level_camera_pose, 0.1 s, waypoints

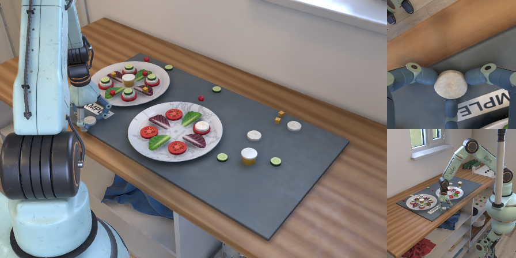R -332 818 1060, 1 100 1, 10 -1 99, 40, tips 0 -29 132, 24 14 132, -24 14 132. Base. Camera 829, -1 63 78, 100 2 0
R417705515501600501510499599040t500500500i500500500m500500500 B500500500

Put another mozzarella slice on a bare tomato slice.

R417705515501600501510499599023t500503500i498499500m503498499
